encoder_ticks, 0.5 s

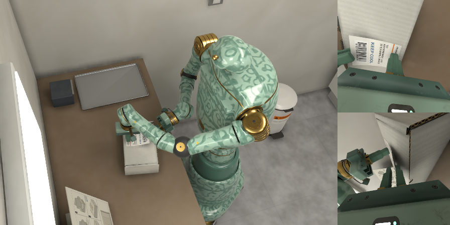R joints 6 21 -57 125 -26 -72 -3, 403 -46 105, 93 18 -30, -32 9 -94, 12. L joints 70 -8 -70 56 95 -116 -7, 504 -64 93, 0 0 -100, 97 -24 0, 0. Torso joints 382. Base. Camera 762 897 1705, -25 -53 -81, -93 36 5
2115,2291,1399,3468,1758,1228,2015,12,2850,1956,1253,2690,3133,728,1972,0,382,0,0,2048

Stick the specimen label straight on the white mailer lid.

2071,2398,1359,3538,1753,1363,2019,12,2846,1956,1252,2687,3124,736,1965,0,381,0,0,2048
